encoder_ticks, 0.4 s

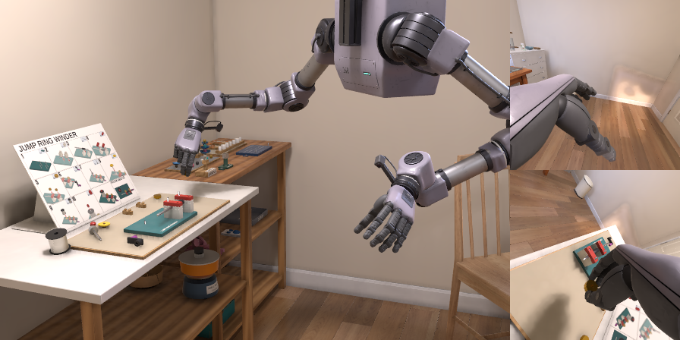R joints 0 53 95 79 -67 -73, 454 -481 129, 22 -15 -96, 38 92 -5, 17, tips 15 29 124, 22 63 125, 5 60 125, -12 42 57, -28 40 51. L joints -58 14 126 -68 -41 147, 242 363 164, 72 -6 -69, -24 -95 -18, 96, tips 15 12 123, 26 -105 124, 5 -106 125, -16 -106 122, -40 -102 103. Torso joints 622. Base. Camera 855 1495 619, -30 -92 -24, -95 31 -2
2044,2649,3133,2947,1291,1212,17,15,29,124,22,63,125,5,60,125,-12,42,57,-28,40,51,1386,2203,3478,1273,1585,3723,96,15,12,123,26,-105,124,5,-106,125,-16,-106,122,-40,-102,103,622,0,0,2048

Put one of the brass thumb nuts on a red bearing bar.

2313,2406,2933,2807,941,1141,2,17,48,118,21,53,122,5,50,121,-12,42,56,-28,41,50,1384,2203,3477,1272,1587,3726,96,15,12,123,26,-105,124,5,-106,125,-16,-106,122,-40,-102,103,622,0,0,2048
